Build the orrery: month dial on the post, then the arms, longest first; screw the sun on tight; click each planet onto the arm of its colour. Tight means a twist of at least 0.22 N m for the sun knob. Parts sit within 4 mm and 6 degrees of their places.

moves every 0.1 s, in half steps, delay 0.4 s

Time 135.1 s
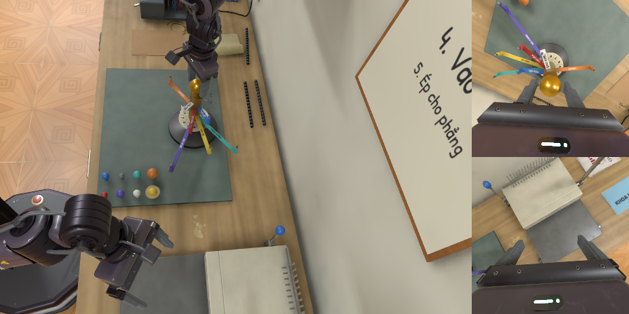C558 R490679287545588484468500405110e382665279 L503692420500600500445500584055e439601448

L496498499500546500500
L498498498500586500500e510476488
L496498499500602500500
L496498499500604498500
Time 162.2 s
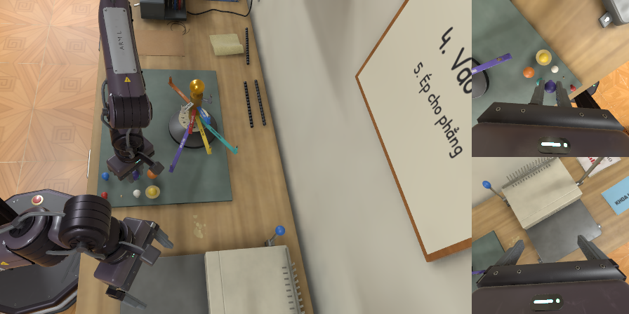C558 R490679286545588484468500405110e382665279 L468719360500600500435500424022e451610421

L531494515
L518504509
L507506505
hold
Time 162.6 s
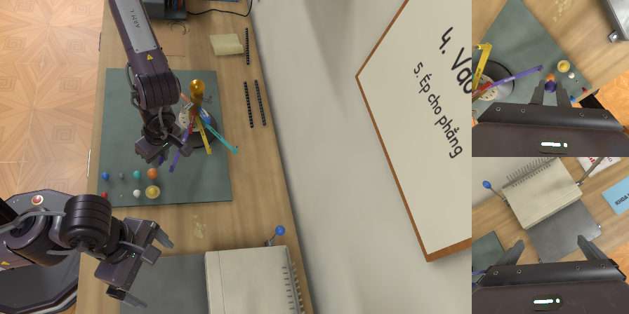C558 R490679287545588484468500405110e382665279 L484709367500600500435500424022e451604424

L496498499
hold
hold
hold
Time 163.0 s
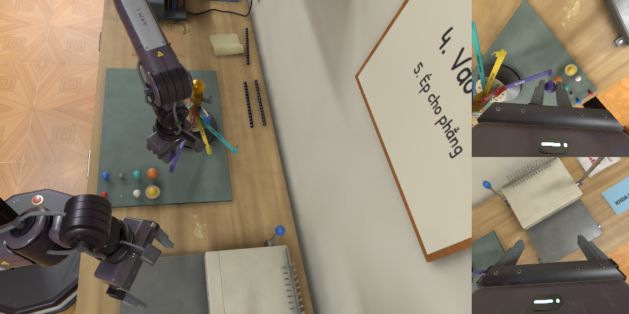C558 R490679286545588484468500405110e382665279 L489709370500600500435500424022e452603423

hold
hold
hold
L496498499
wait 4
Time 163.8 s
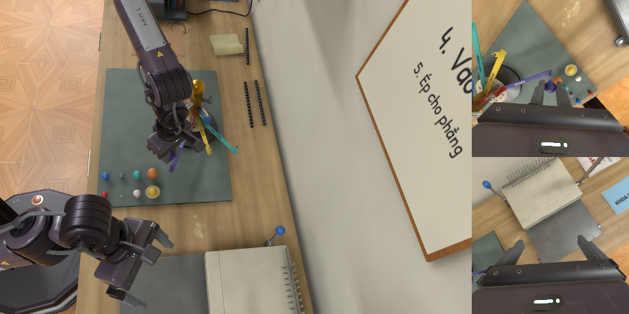C558 R490679286545588484468500405110e382665279 L489709370500600500435500424022e452603423

L502504498
L504510497
L502512498
L500510498
L498510498
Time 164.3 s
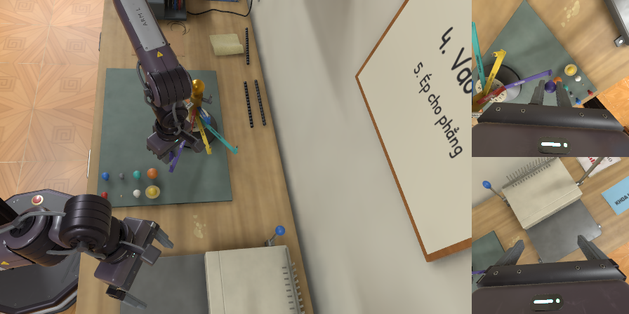C558 R490679287545588484468500405110e382665279 L489709370500600500435500424022e452603423

L496510501
L498508500
L498506500
L496506499
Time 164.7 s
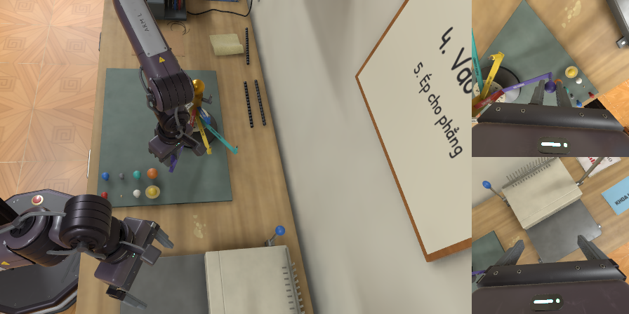C558 R490679286545588484468500405110e382665279 L490712369500600500435500424022e452605421

L496506499
hold
hold
hold
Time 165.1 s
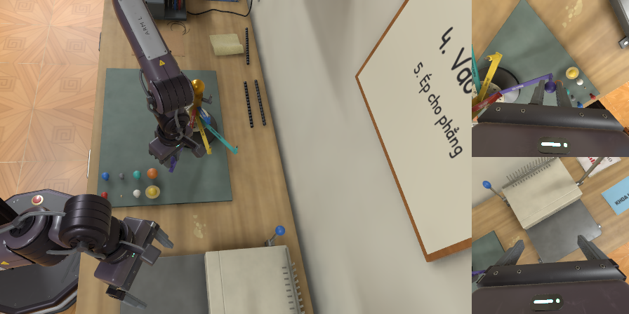C558 R490679287545588484468500405110e382665279 L490714369500600500435500424022e452606421

L496504499
L496512499
L496514499
L496514499
L496518501
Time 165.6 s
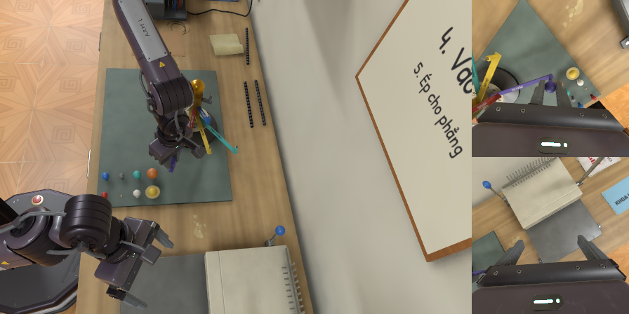C558 R490679287545588484468500405110e382665279 L490715369500600500435500424022e452607421

L496518501
L496516501
hold
hold
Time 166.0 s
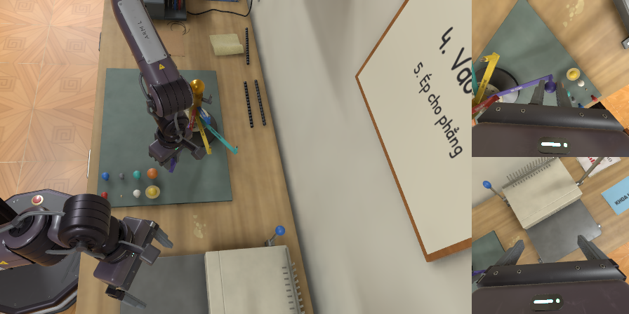C558 R490679287545588484468500405110e382665279 L490717369501600500435501424022e452608420

L496506503
L496498503
L496494501
L496492501
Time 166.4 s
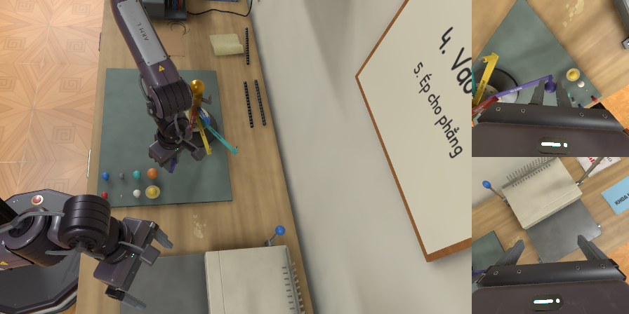C558 R490679286545588484468500405110e382665279 L490717369500600500435501424022e452608419

L496492501
hold
L496492499
hold
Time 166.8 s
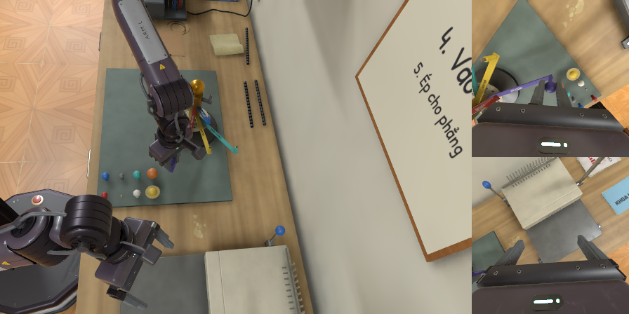C558 R490679286545588484468500405110e382665279 L490716369500600500435500424022e452608420

L496492499500500500514
hold
hold
hold
hold
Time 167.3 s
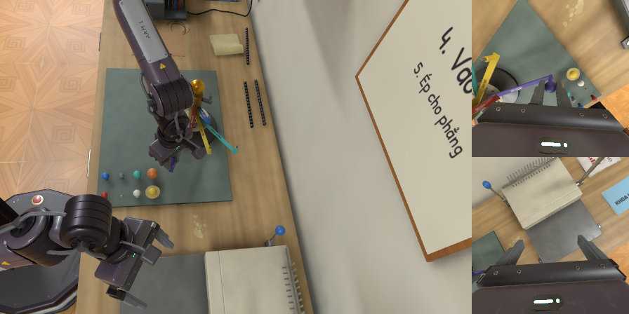C558 R490679287545588484468500405110e382665279 L490716369500600500435500424022e452607420

hold
hold
L498500500
L496496501
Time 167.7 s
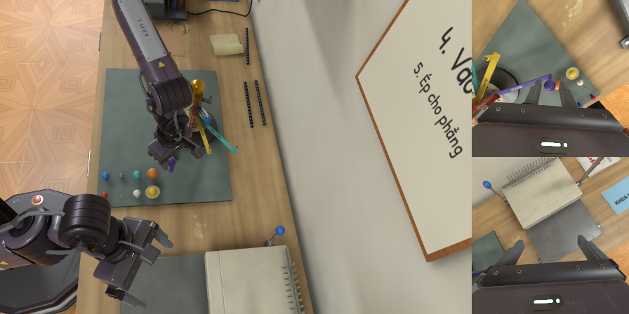C558 R490679286545588484468500405110e382665279 L489715369500600500435500424036e452607421

L496474501
L494452499500498498500
L480456499497488496500
L464474502493478493500
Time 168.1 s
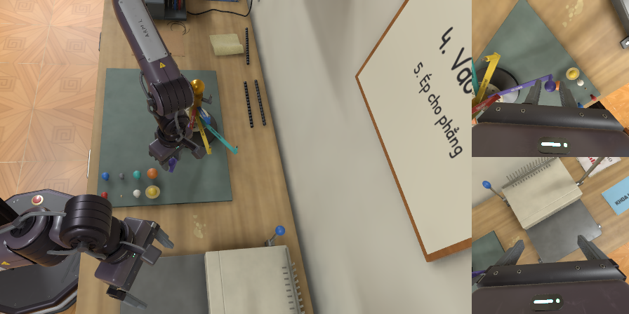C558 R490679286545588484468500405110e382665279 L490715369500600500435500424036e452607420

L452504503492472489500
L448530502492470487500
L447540500492470485500
L447542498494470485500
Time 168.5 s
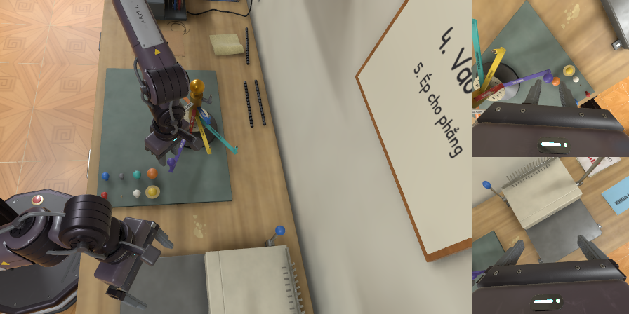C558 R490679286545588484468500405110e382665279 L487708369502600499440500420036e451604425

L447542498494470487500
L451542499496472486500e491528505
L460544500498476488500e497526492
L472544500499482492500
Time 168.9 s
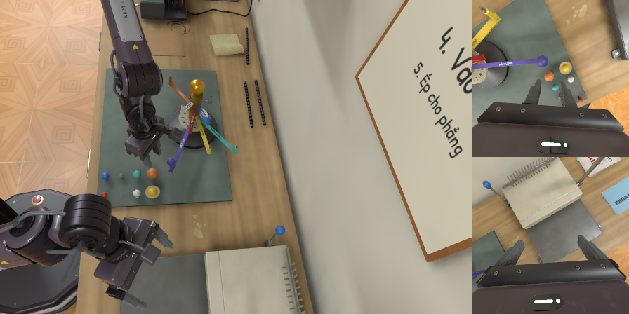C558 R490679287545588484468500405110e382665279 L476714370514599494460500409036e446608435

L482536501497490494500
L492524499
L496510501
hold
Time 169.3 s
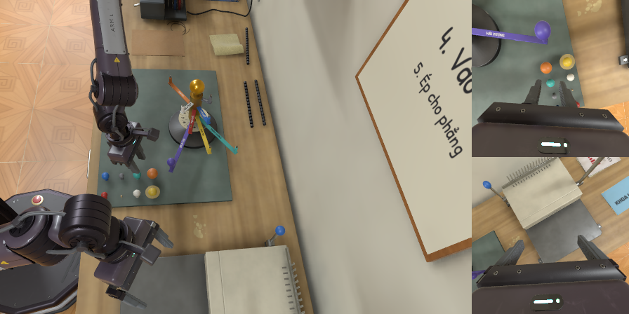C558 R490679287545588484468500405110e382665279 L466724370524597495479500402036e444614436

hold
hold
hold
hold
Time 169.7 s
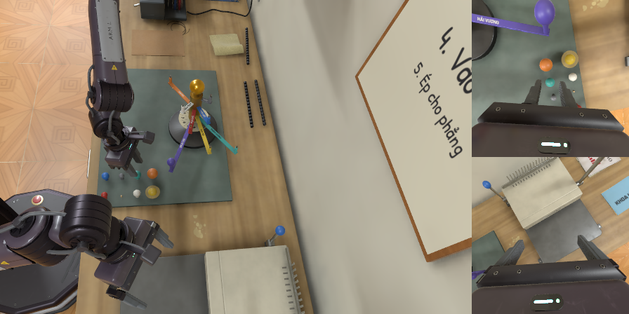C558 R490679287545588484468500405110e382665279 L465729370526597495482500402036e443618436

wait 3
L500520498
L500540498
L498546498
L498540498
L498528500
L496518501
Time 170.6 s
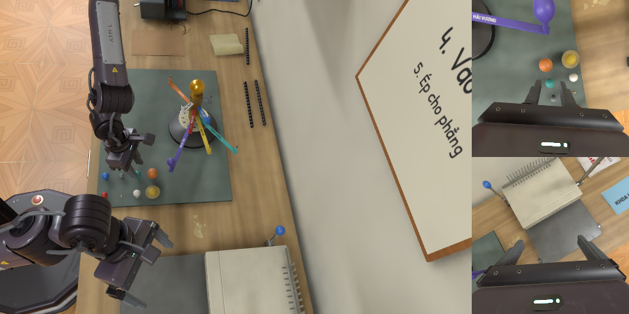C558 R490679287545588484468500405110e382665279 L465732370525597495481500402036e443618435

L498508500
hold
hold
L498498498502500500464
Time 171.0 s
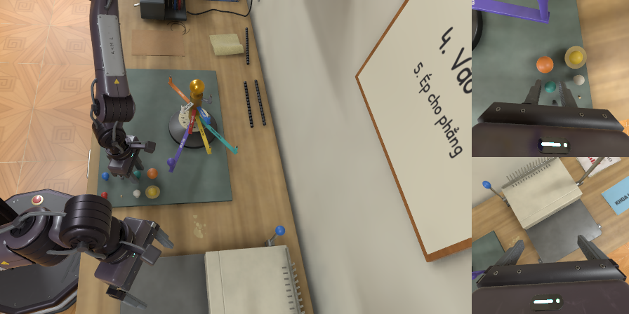C558 R490679286545588484468500405110e382665279 L465740370525597495481500402036e443623432

hold
hold
hold
hold
hold
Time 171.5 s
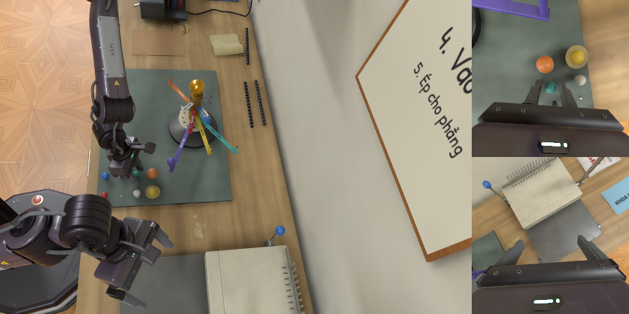C558 R490679287545588484468500405110e382665279 L465741370525597495481500402036e443624431

hold
hold
hold
hold
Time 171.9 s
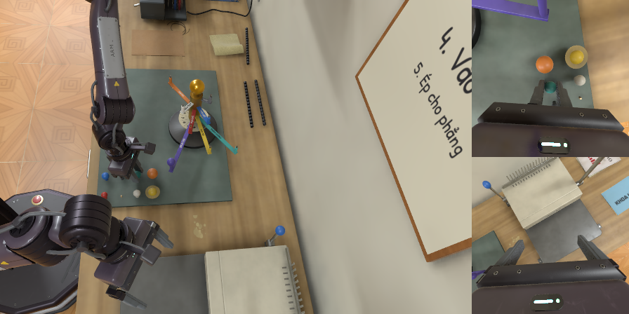C558 R490679286545588484468500405110e382665279 L465741369525597496481501402023e443624431

L498494500
L498486500
L498476500
L498464500
L508440501
L519420505
L538412510e505450521
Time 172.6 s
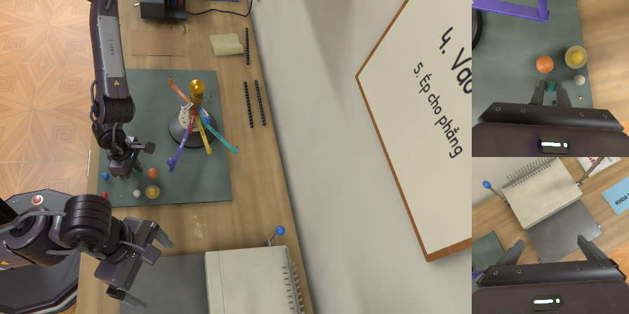C558 R490679286545588484468500405110e382665279 L465739369526597496481500402022e443623432

L555414514e506450515
L565416514e504454514
L569422516e503460508
L580440520e506472497
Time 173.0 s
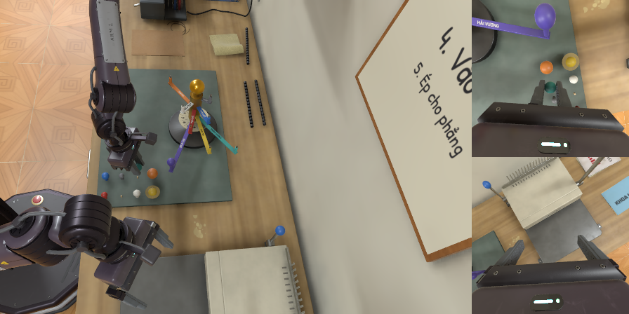C558 R490679286545588484468500405110e382665279 L467727370526597495481500402022e443617436

L592462522e510480488
L599480523
L603488524
L603492524
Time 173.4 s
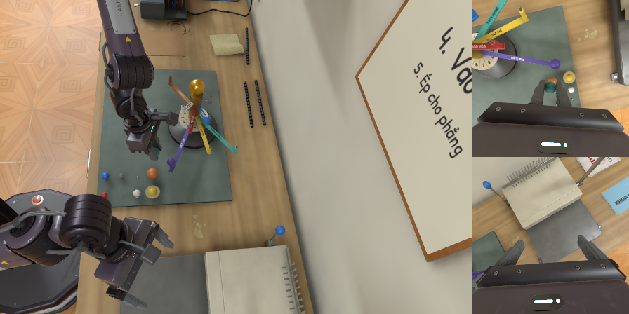C558 R490679287545588484468500405110e382665279 L481709373526597495481500402022e444607440

L601492525
L599492525
L597492523
L582500520
